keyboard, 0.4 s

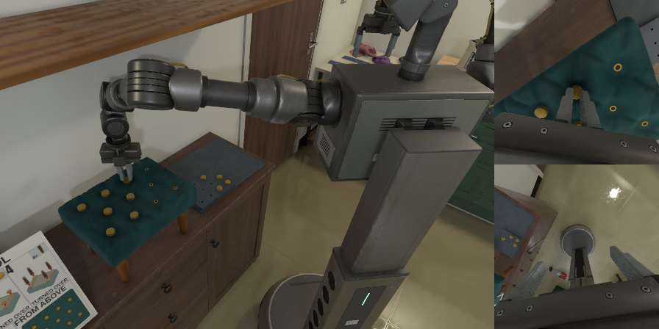R 454 389 1104, 0 100 0, 99 0 13, 110. L -348 724 787, -2 100 1, 99 1 13, 13. Base. Camera 970, 4 64 77, 100 -6 0

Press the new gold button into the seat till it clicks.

L> r5 x1
